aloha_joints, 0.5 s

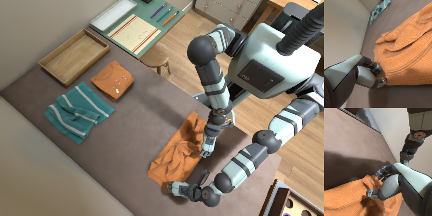R joints 121 6 48 116 35 25 -14, 460 14 840, 2 2 -100, 89 45 3, 43, tips 12 12 104, 18 67 105, 4 67 105, -11 68 102. L joints 83 -8 45 12 16 -47 -80, 678 4 795, 2 -3 -100, -51 86 -3, 19, tips 12 -24 105, 17 -56 105, 4 -56 106, -11 -56 102. Torso joints 664. Base. Camera 702 -131 1616, -33 -18 -93, -61 79 7
[1.451, -0.144, 0.791, 0.213, 0.278, -0.821, -1.394, 0.24, 0.012, -0.024, 0.105, 0.017, -0.056, 0.105, 0.004, -0.056, 0.106, -0.011, -0.056, 0.102, 2.116, 0.109, 0.840, 2.031, 0.604, 0.428, -0.245, 0.53, 0.012, 0.012, 0.104, 0.018, 0.067, 0.105, 0.004, 0.067, 0.105, -0.011, 0.068, 0.102, 0.664, 0.000, 0.000, 0.000]

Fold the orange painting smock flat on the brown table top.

[1.440, -0.143, 0.773, 0.211, 0.250, -0.824, -1.370, 0.29, 0.013, -0.020, 0.105, 0.018, -0.056, 0.106, 0.003, -0.056, 0.106, -0.011, -0.057, 0.102, 2.074, 0.049, 0.832, 1.979, 0.668, 0.459, -0.121, 0.64, 0.012, 0.007, 0.104, 0.018, 0.071, 0.105, 0.004, 0.071, 0.105, -0.011, 0.071, 0.102, 0.664, 0.000, 0.000, 0.000]
